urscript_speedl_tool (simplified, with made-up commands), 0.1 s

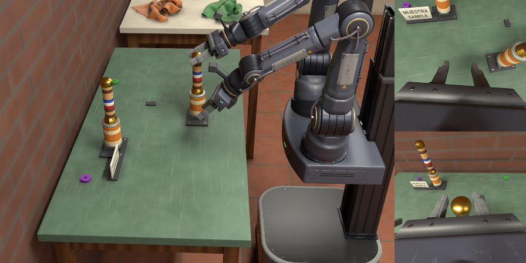R -19 756 1573, -88 47 -9, -10 0 99, 52. L 17 857 1390, -63 75 18, 28 0 96, 48. Base. Camera 1760, 0 56 83, 100 0 0

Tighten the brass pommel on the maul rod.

right: speedl(in_tool([-0.019, -0.001, -0.068, 0.00, 0.00, 0.00]), a=5)
right: rq_move(136)
left: speedl(in_tool([0.000, 0.000, 0.000, 0.00, 0.00, 0.00]), a=5)
left: rq_move(144)
set_base([0.000, 0.000, 0.00])
